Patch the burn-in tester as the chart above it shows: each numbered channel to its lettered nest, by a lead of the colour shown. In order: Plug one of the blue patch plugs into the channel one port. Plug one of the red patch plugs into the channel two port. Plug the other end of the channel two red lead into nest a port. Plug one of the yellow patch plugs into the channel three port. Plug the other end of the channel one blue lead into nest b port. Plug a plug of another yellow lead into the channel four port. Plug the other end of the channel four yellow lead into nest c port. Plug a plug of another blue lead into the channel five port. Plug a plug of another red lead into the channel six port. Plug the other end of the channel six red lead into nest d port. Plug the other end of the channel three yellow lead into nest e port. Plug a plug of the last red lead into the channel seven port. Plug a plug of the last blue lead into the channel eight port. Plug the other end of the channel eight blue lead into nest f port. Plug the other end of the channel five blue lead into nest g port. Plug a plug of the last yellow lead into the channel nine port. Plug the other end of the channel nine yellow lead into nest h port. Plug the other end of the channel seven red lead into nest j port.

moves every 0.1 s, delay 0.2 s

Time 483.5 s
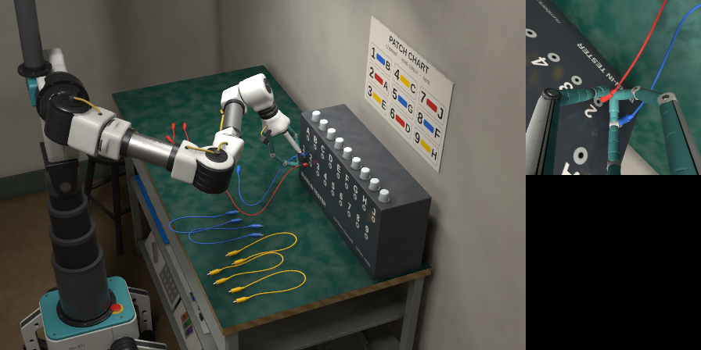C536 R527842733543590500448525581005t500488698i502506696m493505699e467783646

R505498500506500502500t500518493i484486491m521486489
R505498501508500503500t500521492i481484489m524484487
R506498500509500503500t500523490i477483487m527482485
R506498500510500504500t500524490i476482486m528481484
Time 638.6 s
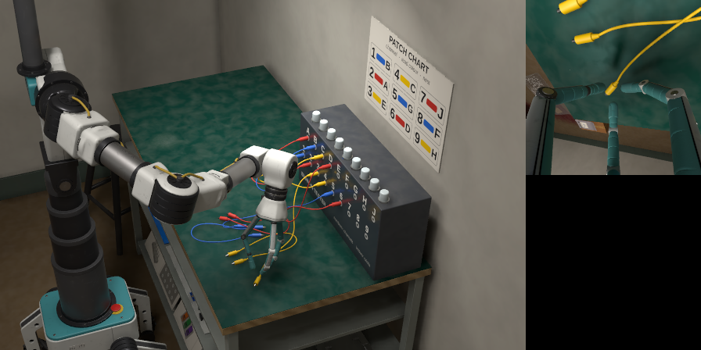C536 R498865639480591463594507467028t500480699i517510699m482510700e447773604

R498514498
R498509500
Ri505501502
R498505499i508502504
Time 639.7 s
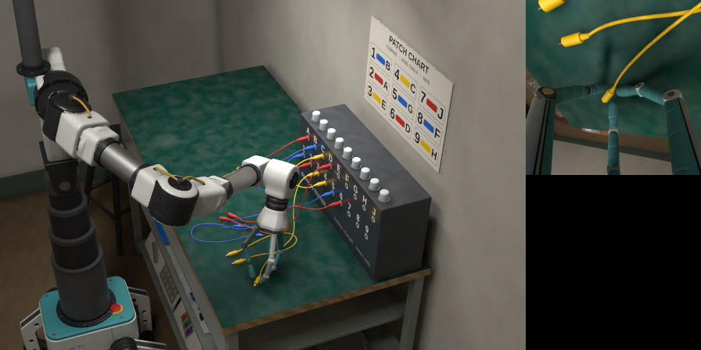C536 R498869638480591464594506465022t500480699i509507696m482510700e447775605

R496511498t500505500i502500503m505497500
R496513498t500505500i502500503m505497500
R497514498t500499500i506502503m505497500
Rt500500501i505500502m502499499
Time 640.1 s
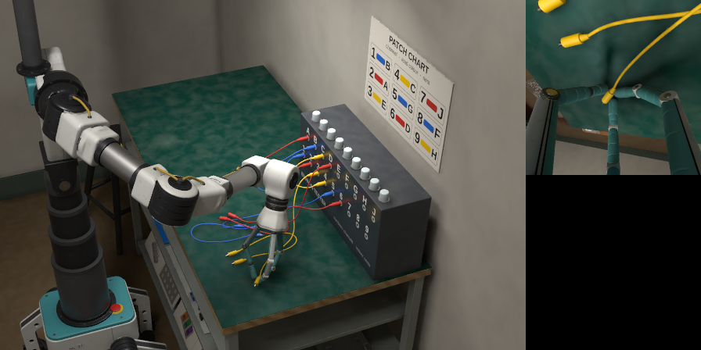C536 R498869638480591464594506465011t500485699i505505697m488507700e447776605

Rt500507498i497495499m511494495
Rt500515495i488491495m519488490
Rt500520493i482487491m524485488
hold
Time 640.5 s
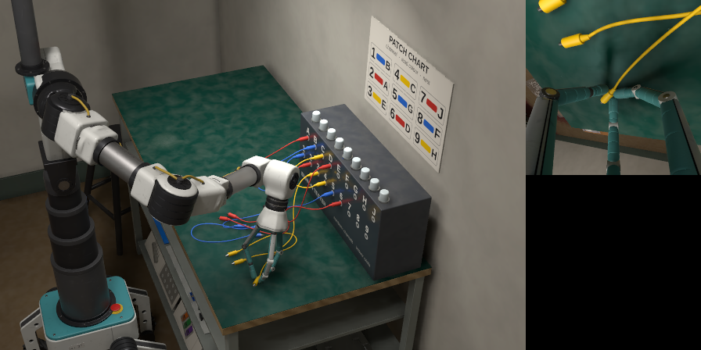C536 R498870638479591464593507465006t500485698i503504696m493505699e448776605

hold
R499501498
R500489499500497499500
R501469502501489500500
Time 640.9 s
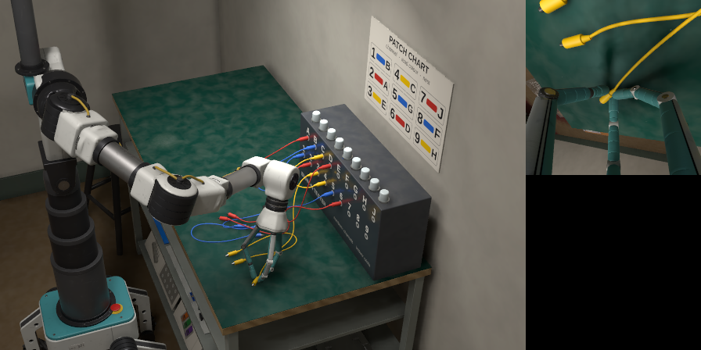C536 R497870638479591464593508465004t500486697i502504696m494505698e448776605

R501450506501480500500
R502444515501470501500t500512496i491492496m514490493e499481495
R505451523500463502500e503483500
R508461529500458503500i490492496
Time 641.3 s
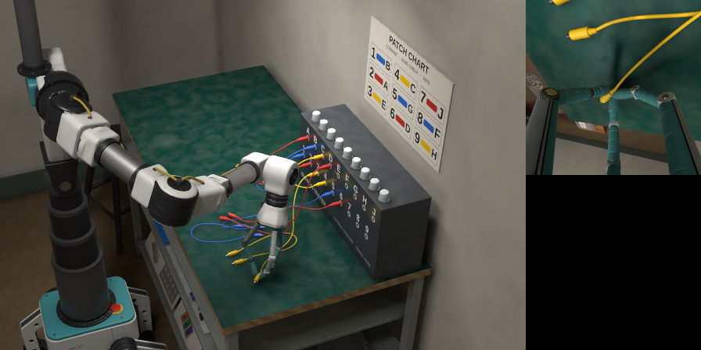C536 R499861638484591462597508478004t500487698i502504696m494505698e446772602

R510468531500456504500
R511470531499456504500
R511472530499456503500
R511472531499456503500
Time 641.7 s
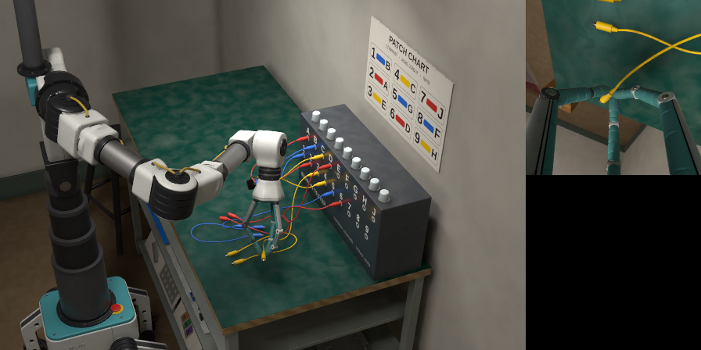C536 R503848648501591459595512528005t500487698i503504697m494505698e448769604

R511473531499456503500
R511473530498456503500e502490501
R511473530498455503500e501489500
R511473529497455503500e500489499
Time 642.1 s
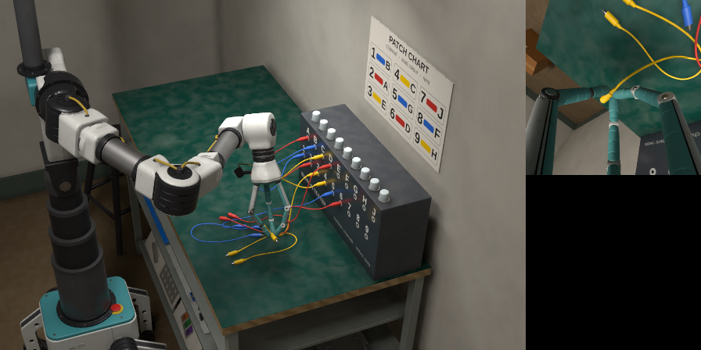C536 R508840657517591462571515569005t500487698i503504697m494505698e450767606

R511473529497455502500t500514496i489491495m515489493e498490497
R512473529497456502500t500513496i490492495m514490493
R512473528497456501500
R513473528497456501500
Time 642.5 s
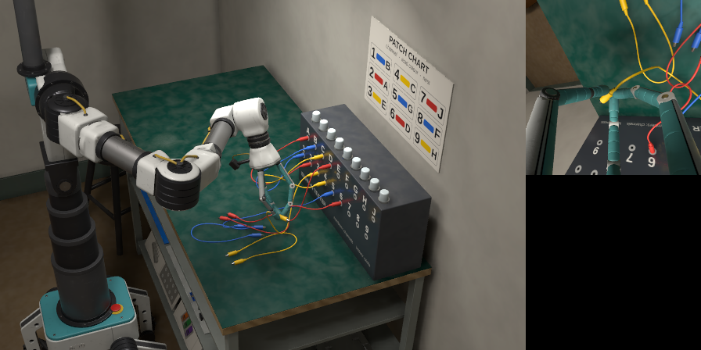C536 R513832666530591470536519592005t500487698i503504697m494505698e450763606

R514473528497455500500
R520476530497455500500
R529481531497457500500
R542490531498464500500e509495511
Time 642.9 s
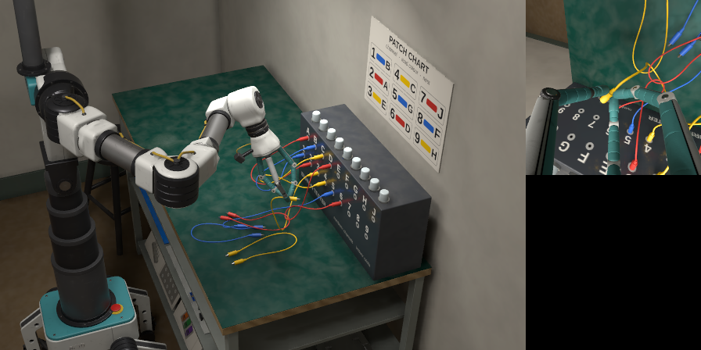C536 R518825675540590484489522597005t500487698i503504696m494505698e449761605

R552499529498472499500e515498519
R550503524499482499500e518499524
R541503518t500516495i488490494m516488492
R526500511t500518494i485489493m519487491
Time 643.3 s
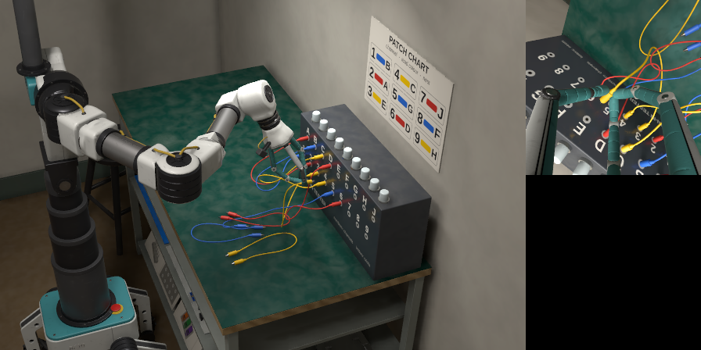C536 R531822686543590498454524585005t500487698i503504696m494505698e453760610

Rt500513496i490492496m514490494
hold
R500499501i490491495m514489493
hold
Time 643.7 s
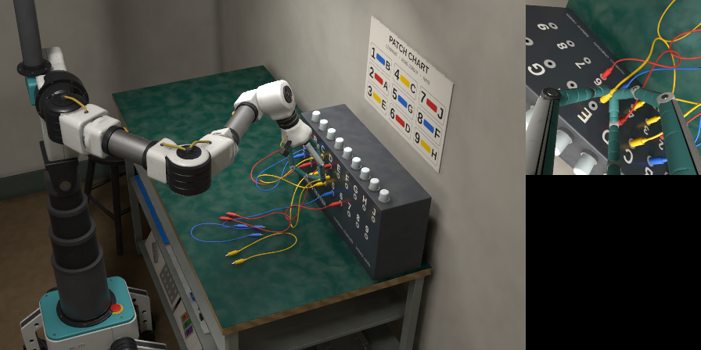C536 R540823689543590500449525582005t500487698i502505697m494505699e456760614

hold
hold
Rt500516494i487490493m517488491
R501498501t500518493i485489492m520486489
R503498501501501500500
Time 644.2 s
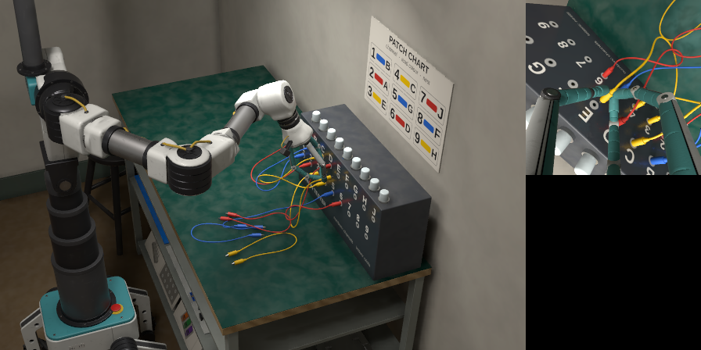C536 R541823690544590500449525582005t500487698i502504697m494505699e456760614

R505497502501502500500i485488492
R506497503501502500500
R506497503501502500500
R506497503
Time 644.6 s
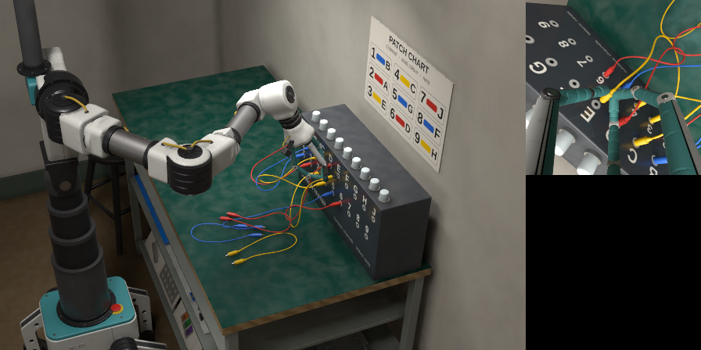C536 R542822690544590500450524584004t500487698i502504696m494505699e457760615

R506498503501501500500
R505498503502500501500
R505498502504500502500
R505498501507500503500t500518493i484487491m520486489
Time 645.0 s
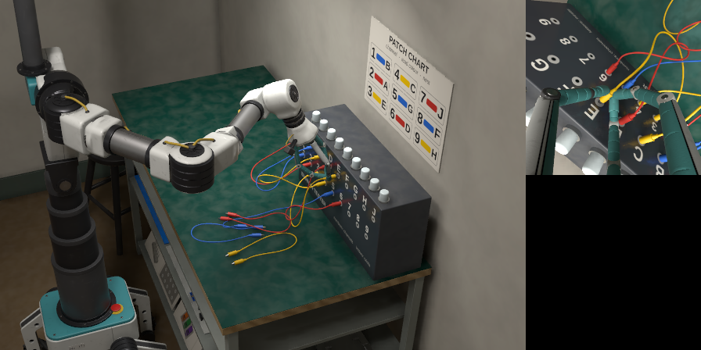C536 R545822691543590501451522584004t500487698i502504696m494505698e458760617

R505498500509500503500t500521492i481486489m524484487
R505498500510500503500t500524491i477484487m527482485
R505498500510500503500t500525489i475482485m528480483
R505497500511500504500
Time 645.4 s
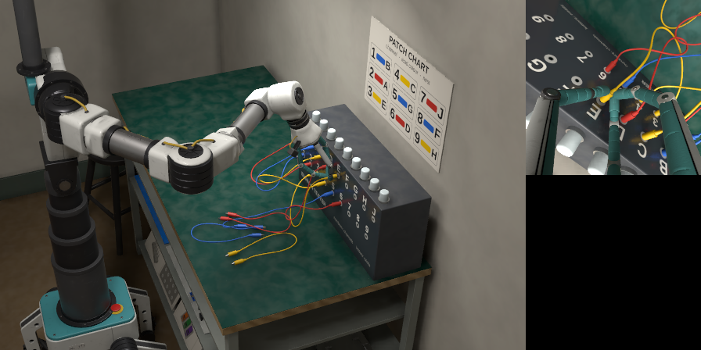C536 R545822691540591508451514586004t500488697i502505696m495505698e457760615

R505498500511500504500
R505498500511500504500t500524490
R505497500511500503500
R505498500511500503500
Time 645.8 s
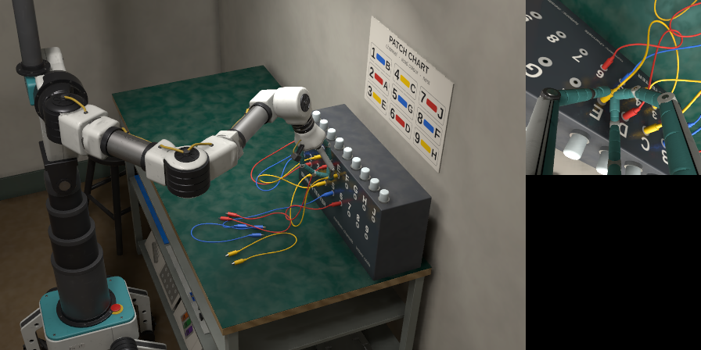C536 R546822691536592518450502587003t500489697i502505696m495506698e455761613

R504497500511500503500
R504498500511500504500
R504498500510500504500
R505498501510500504500
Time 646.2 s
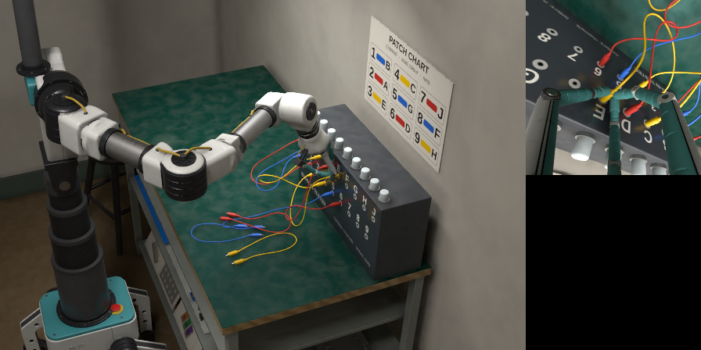C536 R547822691532590528451490587003t500489697i503505696m495506698e454761611

R505497501510500503500
R505498501510500503500t500523491i474482485m527478483
R505497502509500502500
R506498502508499502500
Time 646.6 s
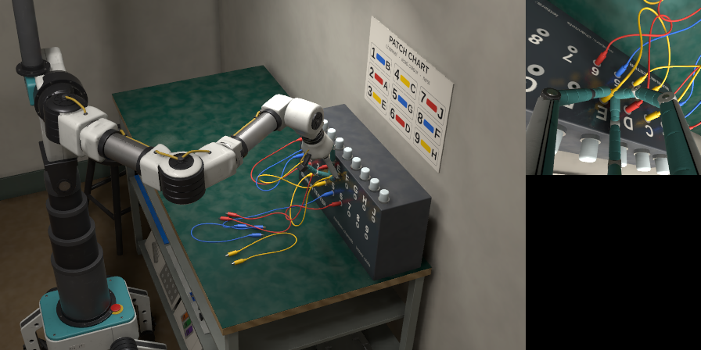C536 R547822691528588538452479585003t500489697i504505697m496506698e453762609

R506497503507500501500i473483485m525478484
hold
R505497504503500500500
Ri471484485m524477484
